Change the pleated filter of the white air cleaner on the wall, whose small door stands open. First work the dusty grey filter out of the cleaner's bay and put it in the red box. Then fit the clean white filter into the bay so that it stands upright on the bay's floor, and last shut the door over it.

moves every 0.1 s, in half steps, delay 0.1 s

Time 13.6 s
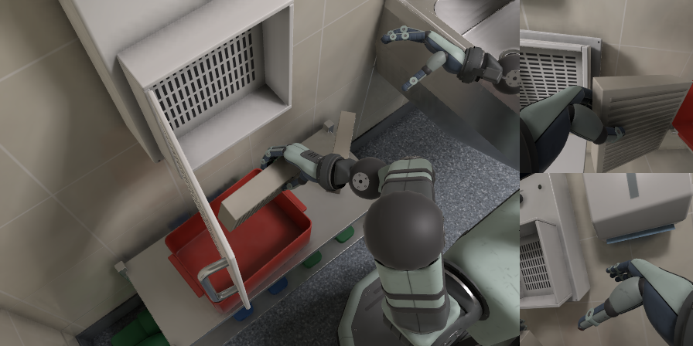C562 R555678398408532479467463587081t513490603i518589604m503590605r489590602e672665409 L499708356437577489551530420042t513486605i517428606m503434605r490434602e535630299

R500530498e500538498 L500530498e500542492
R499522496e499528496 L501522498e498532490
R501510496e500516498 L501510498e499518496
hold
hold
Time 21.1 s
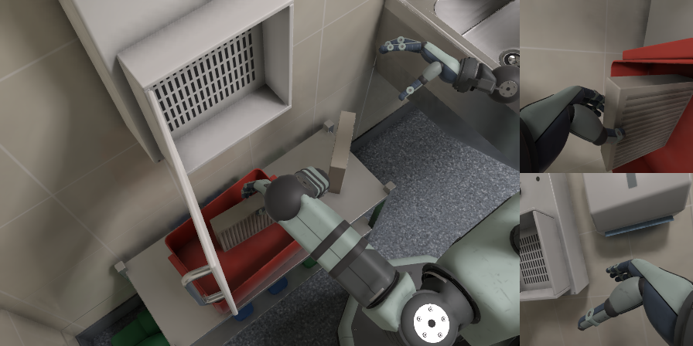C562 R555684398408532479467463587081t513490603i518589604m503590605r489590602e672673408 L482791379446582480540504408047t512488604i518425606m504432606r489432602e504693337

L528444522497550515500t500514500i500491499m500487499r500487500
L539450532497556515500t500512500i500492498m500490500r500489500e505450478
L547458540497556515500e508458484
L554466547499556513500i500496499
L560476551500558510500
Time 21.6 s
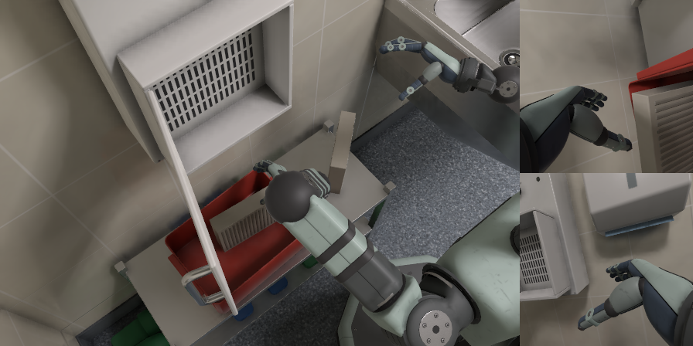C562 R555684398408532479467463587081t513490603i518589604m503590605r489590602e672673408 L489778387433574504498504400077t512505605i518413605m504417605r489416603e505679331

L561484549502558508500i500501500
L558490546503558505500i500502501e503502505
L557496542503560503500i500502501e493514504
L556502536502560501500i500502501
L553506532502560500500i500503501
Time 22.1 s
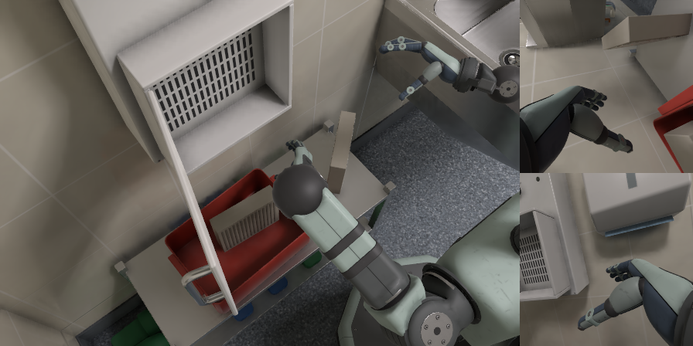C562 R555684398408532479467463587081t513490603i518589604m503590605r489590602e672673408 L505774401439569539448502415079t512506605i518412605m504417605r489416603e508676332

L552510529501560498500i500503500
L551510525499560496500
L551512523497560495500
L548514521495558495500
L550514519492558494500
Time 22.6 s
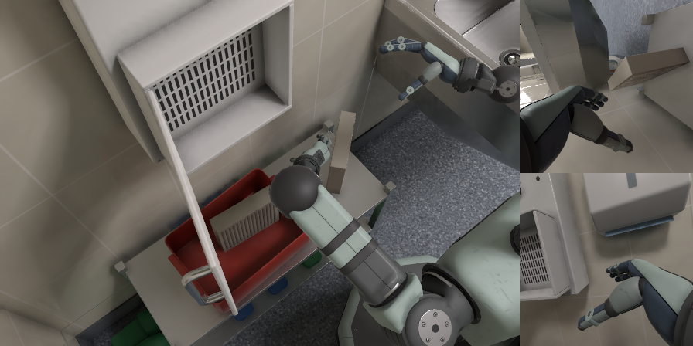C562 R555684398408532479467463587081t513490603i518589604m503590605r489590602e672673408 L519776409470571564411503454076t512506605i518416605m504417605r489416603e507683336

L549514517490558494500
L549514515488558495500
L549516515486556495500
L549514515486554493500
L540512511488546495500
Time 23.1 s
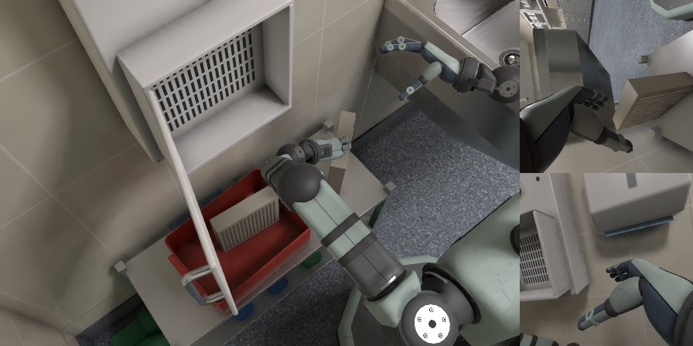C562 R555684398408532479467463587081t513490603i518589604m503590605r489590602e672673408 L533781414507577563400506504077t512506605i518416605m504417605r489416603e510695343

L526508506491532498500
L515502503496518499500
hold
L500498498
hold
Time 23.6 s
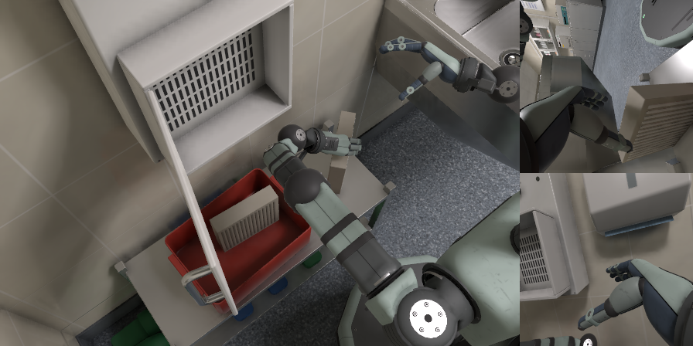C562 R555684398408532479467463587081t513490603i518589604m503590605r489590602e672673408 L540783416525581553405510529077t512506605i518416605m504417605r489416603e513707347

L500502498t500498500i500503500m500501500r500501500
L500512500t500495500i500506500m500505500r500504500
L499526502i500506500
L499536506500502500500t500496500i500506500m500505500r500504500
L502540508t500496500i500506500m500505500r500504500
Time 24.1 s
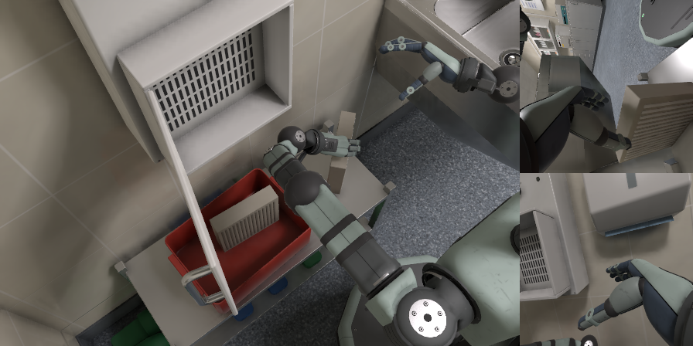C562 R555684398408532479467463587081t513490603i518589604m503590605r489590602e672673408 L540786417525581553405510529068t512501605i517421605m504420605r489419602e513711347

L504536509t500496500i500506500m500505500r500504500
L506532509t500496500i500506500m500505500r500504500
L506530509t500496500i500506500m500505500r500504500
L506528507t500496500i500506500m500505500r500504500
L503522505t500496500i500506500m500505500r500504500
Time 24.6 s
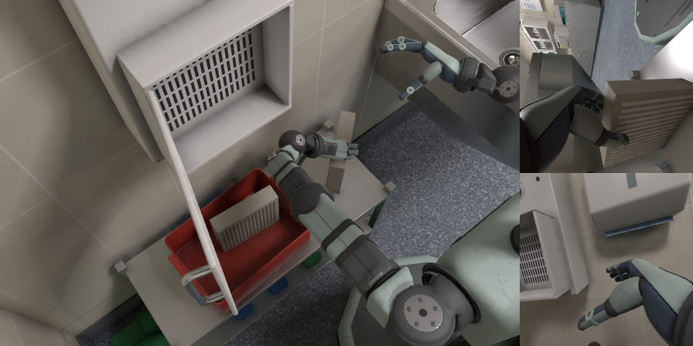C562 R555684398408532479467463587081t513490603i518589604m503590605r489590602e672673408 L541795420525581553405510530055t512496605i517430605m504427605r490424602e516725347

L503514503t500496500i500505500m500505500r500504500
L502508501t500496500i500505500m500505500r500505500
Lt500496500i500505500m500505500r500505500
Lt500496500m500505500r500505500
Lt500501500i500499500m500505500r500505500
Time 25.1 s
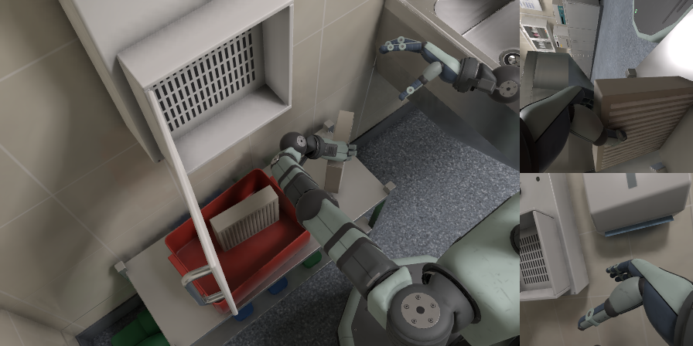C562 R555684398408532479467463587081t513490603i518589604m503590605r489590602e672673408 L541799421525581553405510530043t512491605i517437605m504435605r490431602e519731347

Lm500505500r500505500
Lt501495500i500503500m500501500r500507500
Lt501487499i500506499m500501499r500507500
Lt502482498i500509499m500502499
L499496496t501484498i500507499r500503499
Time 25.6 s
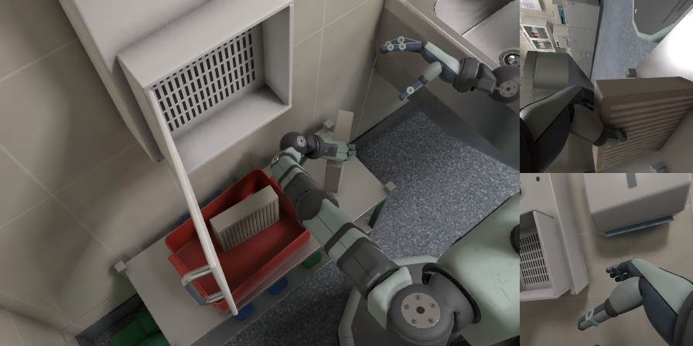C562 R555684398408532479467463587081t513490603i518589604m503590605r489590602e672673408 L541799421525581553405510530041t512492605i517438605m504438606r489438603e519731347

L501482496t501483498i500508499m500505499r500504499
L503466497500498500500
L512440499501490496500i500509498r500503499
L522424497502478489500t499484498m500504499
L532426494503462485500e479382497
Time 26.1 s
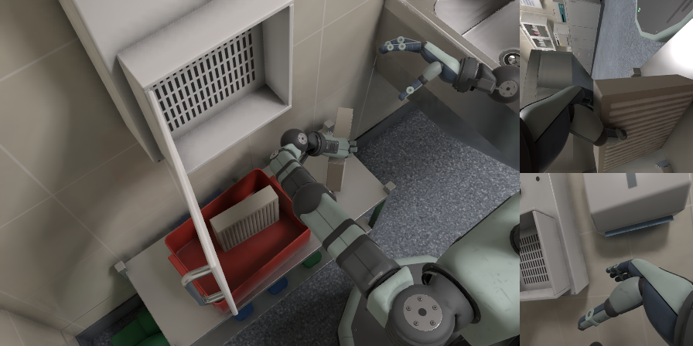C562 R555684398408532479467463587081t513490603i518589604m503590605r489590602e672673408 L542793421524581554404511527039t513490605i518439605m504438605r489438603e517722348

L535442492505450485500
L532452488505444486500
L521456487505444488500
L511454485507442494500
L499450486508442500500
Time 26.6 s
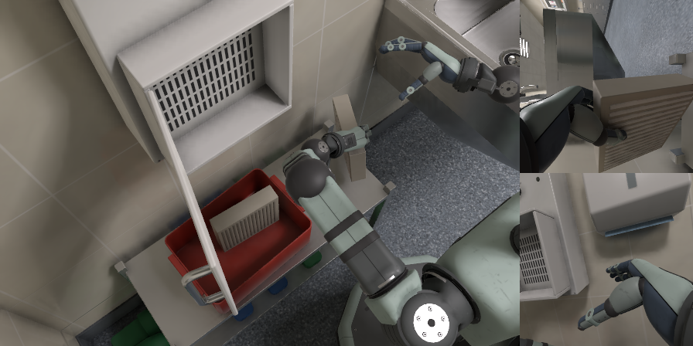C562 R555684398408532479467463587081t513490603i518589604m503590605r489590602e672673408 L549777420505576565405523480039t513491605i518439605m504438605r489438602e514691345

L488444486508442506500
L478440485508442508500
L469436483507442513500e525424475
L460432479506444515500t498484498r501503499e535422475
L455430474504444516500e547420474
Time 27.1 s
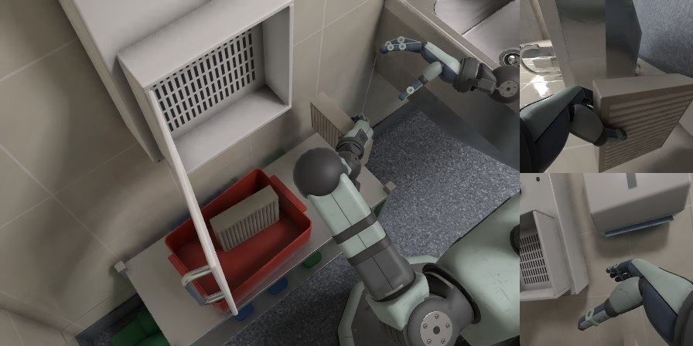C562 R555684398408532479467463587081t513490603i518589604m503590605r489590602e672673408 L544764416469571563423520440039t513491605i518439605m504438605r489438602e517675340

L451430469503446514500e565424478
L446430462503446512500e574434482
L440426455504444509500
L435426446506442507500
L431426436505440503500
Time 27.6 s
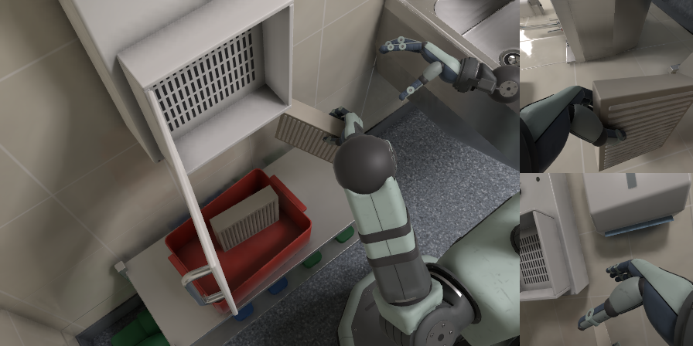C562 R555684398408532479467463587081t513490603i518589604m503590605r489590602e672673408 L528743405433563539463517409039t512491605i518439605m504438605r490438602e536654333

L428428425506440499500
L428430414507440494500
L429434408510440489500
L431438403511442485500
L434444397512446481500
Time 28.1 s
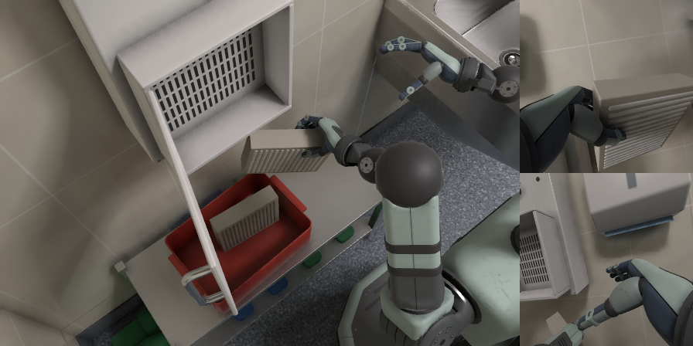C562 R555684398408532479467463587081t513490603i518589604m503590605r489590602e672673408 L512726386424564508509523403039t512491605i518439605m504438605r490438602e544645323

L437448394513448478500e466474411
L449458407512456481500e462484421
L462470429509468486500r500502500e473492439
L480484460504482493500e490496465
L494492485e497500488
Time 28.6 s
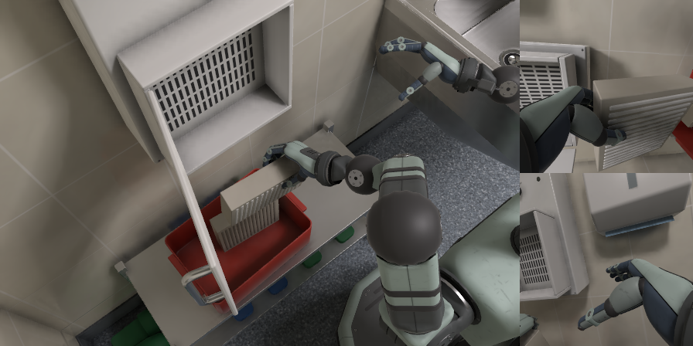C562 R555684398408532479467463587081t513490603i518589604m503590605r489590602e672673409 L497715360438577487552528419039t512491605i518439605m504438605r490438602e537638300

L501498498500498500500
hold
L500498498
R501494496 L500494498
R501488496e498490500 L500488498e500488502
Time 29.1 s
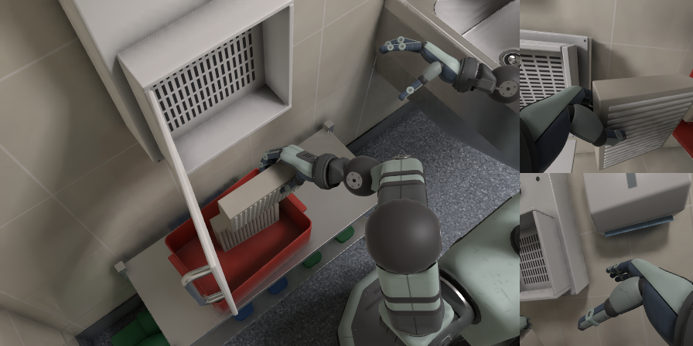C562 R555684398408532479467463587081t513490603i518589604m503590605r489590602e672673408 L497714360438577486553528420039t512491605i518439605m504438605r490437603e537638300

R500478498e499478502 L501478498e501478504
R500468498e499468502 L501468498e499468506
R501460498e500462500 L501460498e499462504
R501452498e500456500 L500452498e500456500
R501444496e500452498 L500444498e501454494
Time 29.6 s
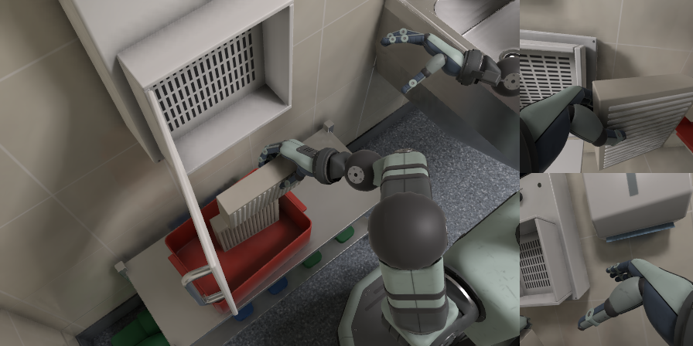C562 R555677398408532479467463587081t513490603i518589604m503590605r489590602e672667408 L497708360438577486553528420039t512491605i518439605m504438605r490437603e537632300

R499446496e500452498 L500446498e499456494
R499452496e500456500 L501452498e500458500
R500456498e498458500 L501458498t501484498r500503499e499458502
R500456498e500458500 L501456498e500458502
R501460498e500460502 L500460498e499460504
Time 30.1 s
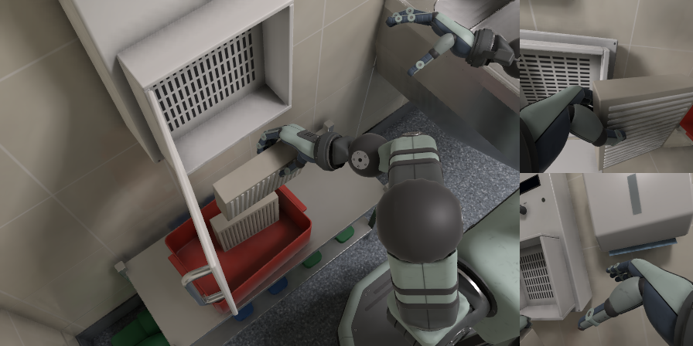C562 R555664398408532479467463587081t513490603i518589604m503590605r489590602e672655408 L497695360438577486553528420039t512491605i518439605m504438605r490437603e537620299

R501458498e500460502 L500456498e499458502
R501454498e498458500 L501454498e500458502
R500454498e498458500 L501456498e500458502
R499458496e499460502 L501460496e499460504
R499458496e498458500 L499458496e499460502
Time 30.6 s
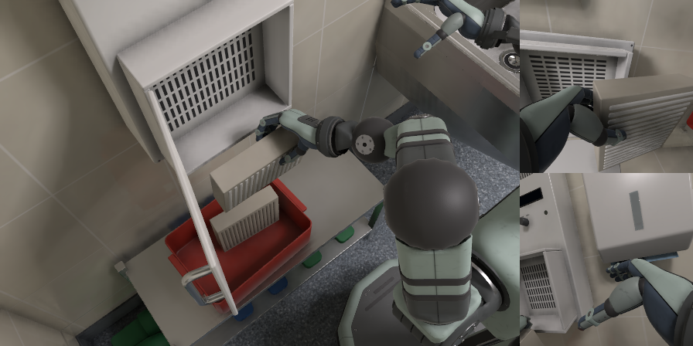C562 R555653398408532479467463587081t513490603i518589604m503590605r489590602e672644408 L497683360438577486553528420039t512491605i518439605m504438605r490438602e537609298

R501458496e500458500 L500458498e499458502
R501456498e500458500 L501456498e500458502
R501456498e500460502 L501456498e500458502
R501456498e498458500 L501454498e500458502
R501456496e499458502 L500456498e499458502
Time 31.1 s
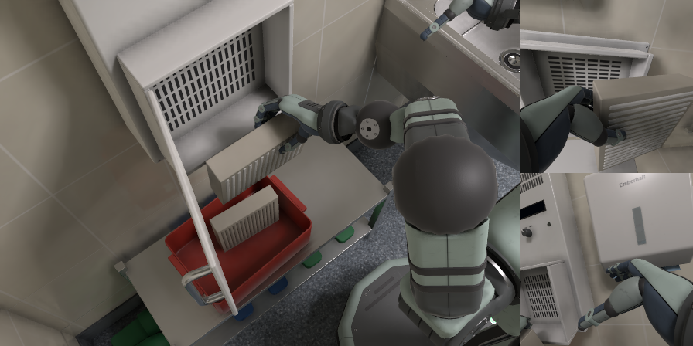C562 R555642398408532479467463587081t513490603i518589604m503590605r489590602e672632408 L497672360438577486553528420039t512491605i518439605m504438605r490438602e537598298

R499458496e499458502 L500458498e499458504
R500458498e499458502 L499458496e499458504
R500456498e498458500 L501456496e499458502
R501456496e498458500 L501456498e499458502
R501456496e498458500 L501456498e499458502
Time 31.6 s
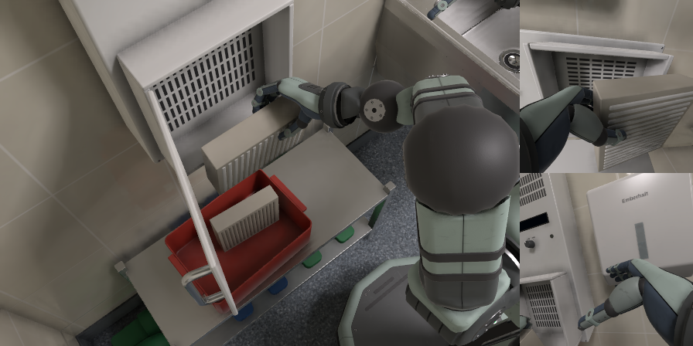C562 R555631398408532479467463587081t513490603i518589604m503590605r489590602e672621408 L497661360438577486553528420039t512491605i518439605m504438605r490438602e537587299

R501460496e499460502 L500460498e499458506
R501466498e499464504 L500468498e499460513
R500476498e499474504 L501478498e499470513
R500488498e499486502 L501486498e499486506
hold
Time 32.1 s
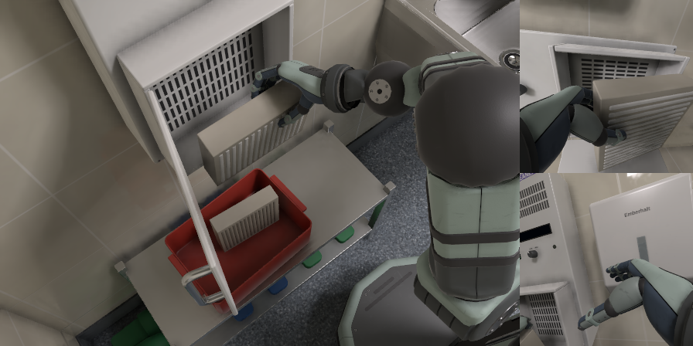C562 R555621398408532479467463587081t513490603i518589604m503590605r489590602e672611408 L497652360438577486553528420039t512491605i518439605m504438605r490438602e537576300

hold
hold
hold
L491498513499498502500
L480500527497496505500
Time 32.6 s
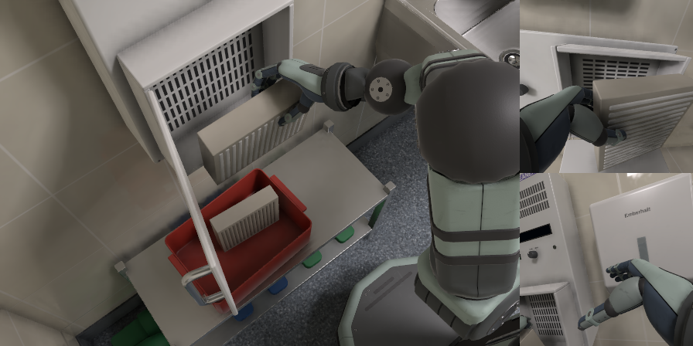C562 R555621398408532479467463587081t513490603i518589604m503590605r489590602e672611408 L497652360438577486553528420039t512491605i518439605m504438605r490438602e537576300

L471504540497494505500
L467504543497496503500
L469502540
L471500534498500499500
L475502531
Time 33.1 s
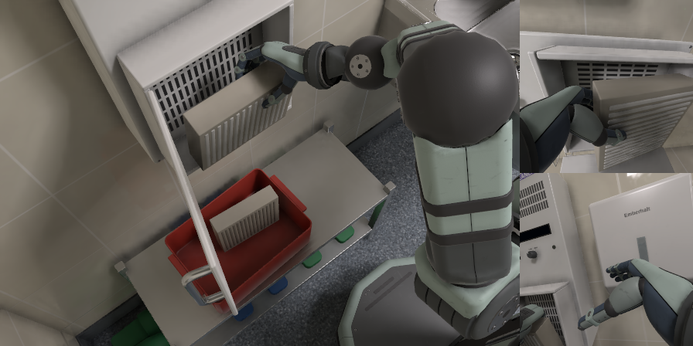C562 R555621399408532479467463587081t513490603i518589604m503590605r489590602e672611408 L490653370437575482555527421039t512491605i518439605m504438605r490438602e535579310

L476504528498500499500
L482510521
L492514510
L498514500
L501508496
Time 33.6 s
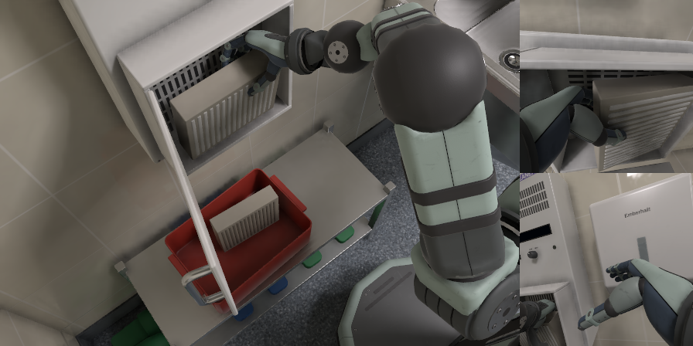C562 R555621398408532479467463587081t513490603i518589604m503590605r489590602e672611408 L485655376438576480556525421039t512491605i518439605m504438605r490438602e532582315

hold
hold
L500502498
hold
L500502498t499488499i499506499m500503499r500501500
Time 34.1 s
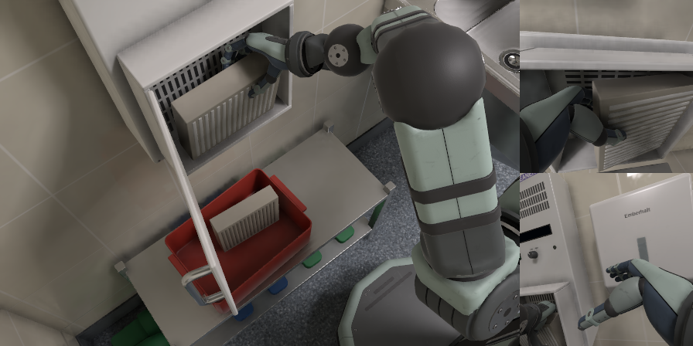C562 R555621398408532479467463587081t513490603i518589604m503590605r489590602e672611408 L485656376438576480556525421039t512491605i518439605m504438605r490438602e532583316

L500502498t500496500i500502500m500501500
L498502499t501500500i501500500m500499500r500499500
L496500501t501501500i501499500
L495500503i500499500m500499500r500499500
L495500503t500501500i500499500m500499500r500499500
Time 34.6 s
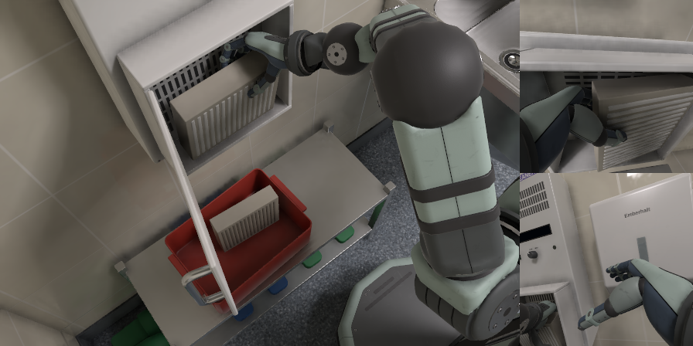C562 R555621398408532479467463587081t513490603i518589604m503590605r489590602e672611408 L484656377438576480556525421043t512492605i518437605m503437606r489437602e531583317

L495496503502502500500t500503500i500497500m500497500r500497500
L496486499509516502500t500506500i500492500m500492500r500492500
L497476497516532506500t500508500i500488500m500488500r500488500
L500470492522540515500t501508500i500487500m500488500r500488500e453494425
L503472487527538518500t501504500e452502427
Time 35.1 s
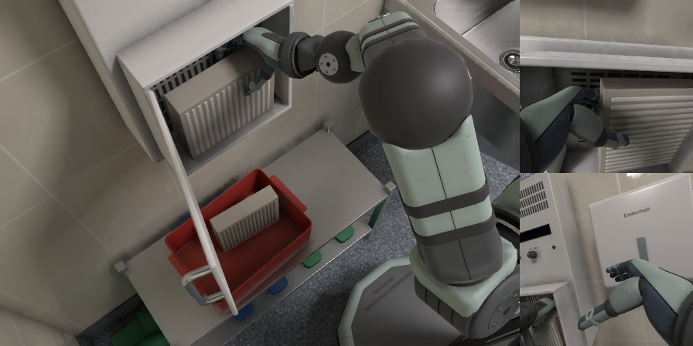C562 R555621399408532479467463587081t513490603i518589604m503590605r489590602e672611408 L483653379433575495542532415059t512499605i518428605m503427606r489427602e528582311

L518480471522526515500t500501500
L534488453512510507500t500498500
L548490443502490501500e540478496
L552486442498474499500e567476521
L540486453495468497500e575478529
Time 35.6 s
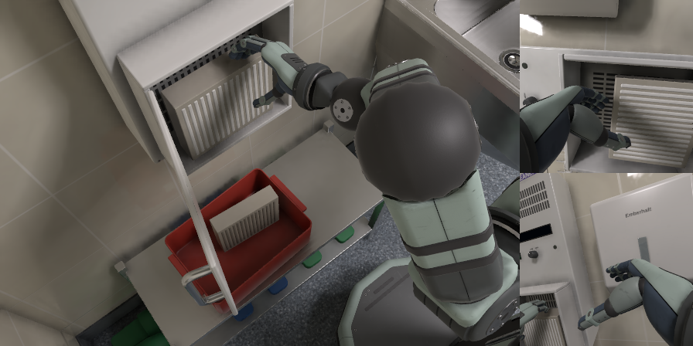C562 R554621398408532479467463587081t513490603i518589604m503590605r489590602e672611408 L490649369428568511530546416066t513500605i518421605m503422606r489421602e527579299

L525488469495470497500
L512494483498480499500
hold
hold
hold
